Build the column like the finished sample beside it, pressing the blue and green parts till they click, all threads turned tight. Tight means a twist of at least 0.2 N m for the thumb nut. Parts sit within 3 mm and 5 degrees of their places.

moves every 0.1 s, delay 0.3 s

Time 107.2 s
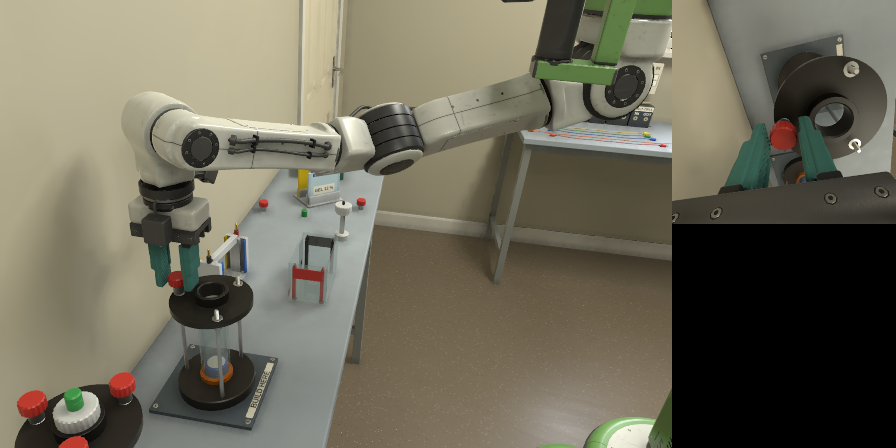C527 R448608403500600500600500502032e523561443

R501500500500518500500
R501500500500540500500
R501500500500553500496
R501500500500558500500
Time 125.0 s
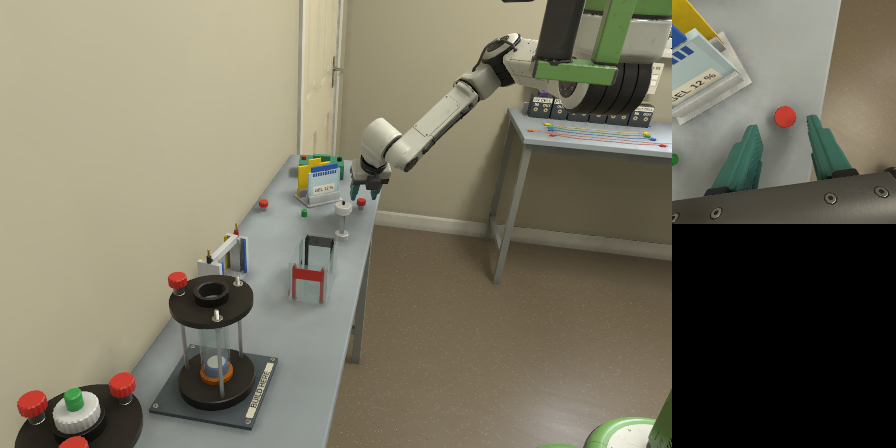C527 R525643567490587549598500520047e601547554

hold
hold
R500500499
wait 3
R499509508e504518498
R498519515e504529496
R499522514
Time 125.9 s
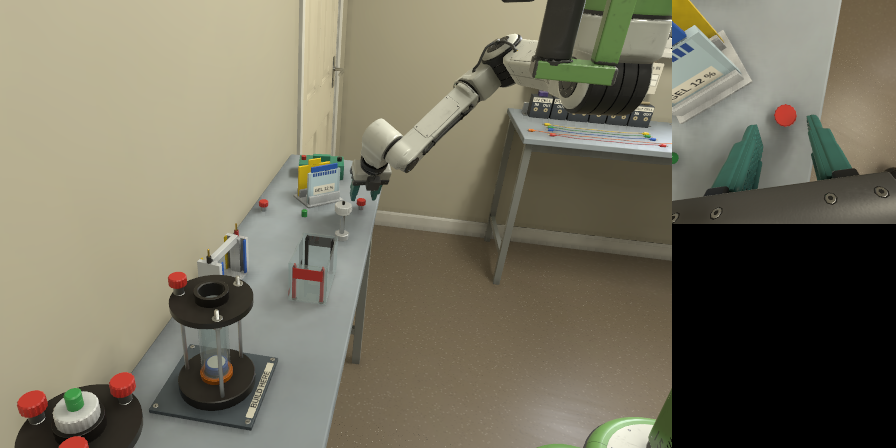C527 R525644567490587549598500520047e601547554

R499517508
R500510503
R500503501
hold
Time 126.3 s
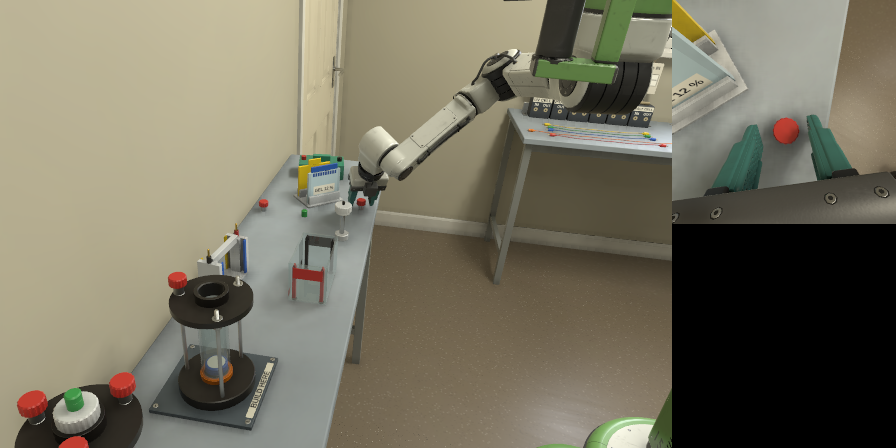C527 R524652572490587548598500520047e602556553

R500499500500500500473
hold
hold
hold
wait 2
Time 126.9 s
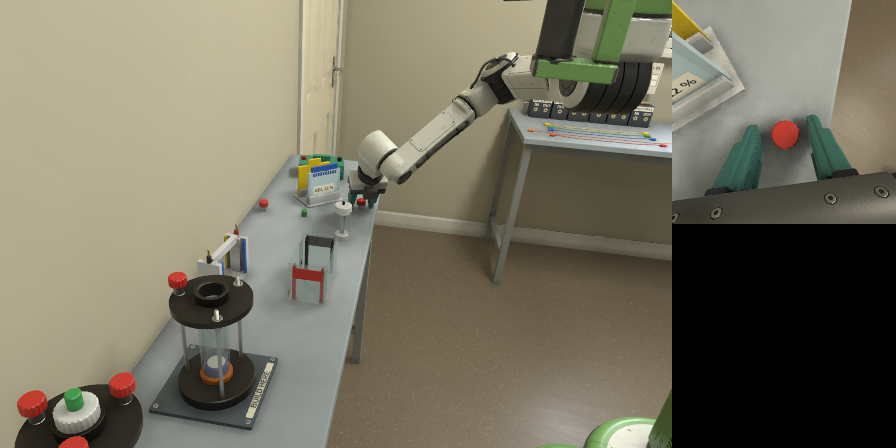C527 R524652572490587548598500520047e602557553

hold
hold
hold
R500500500500500500494
